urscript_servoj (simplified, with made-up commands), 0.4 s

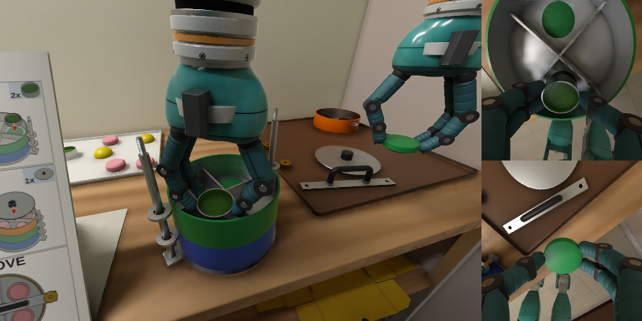R joints 102 29 -88 65 102 -80 136, 545 -31 143, 0 -1 -100, 16 -99 1, 38, tips 0 -28 145, 12 27 146, -12 27 146. L joints 109 58 -108 131 -92 64 15, 325 157 105, 2 8 -100, 23 -97 -8, 37, tips 0 27 145, 12 -27 147, -12 -27 147. Torso joints 480. Base. Head 30 30. Camera 187 45 260, 75 43 -50, 50 -87 0
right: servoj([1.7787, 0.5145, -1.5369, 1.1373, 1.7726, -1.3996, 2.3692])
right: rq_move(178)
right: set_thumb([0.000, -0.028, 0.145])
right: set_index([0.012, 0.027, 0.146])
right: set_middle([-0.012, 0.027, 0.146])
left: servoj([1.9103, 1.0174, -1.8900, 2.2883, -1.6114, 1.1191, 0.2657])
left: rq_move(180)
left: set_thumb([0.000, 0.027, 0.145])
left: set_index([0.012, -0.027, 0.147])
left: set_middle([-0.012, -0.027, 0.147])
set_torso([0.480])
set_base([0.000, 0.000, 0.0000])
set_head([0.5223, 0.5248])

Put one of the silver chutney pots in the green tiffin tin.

right: servoj([1.7774, 0.5138, -1.5372, 1.1361, 1.7728, -1.3992, 2.3682])
right: rq_move(208)
right: set_thumb([0.000, -0.020, 0.143])
right: set_index([0.012, 0.021, 0.145])
right: set_middle([-0.012, 0.022, 0.145])
left: servoj([1.8993, 1.0078, -1.9010, 2.2836, -1.6298, 1.1085, 0.2738])
left: rq_move(209)
left: set_thumb([0.000, 0.025, 0.145])
left: set_index([0.012, -0.025, 0.147])
left: set_middle([-0.012, -0.025, 0.147])
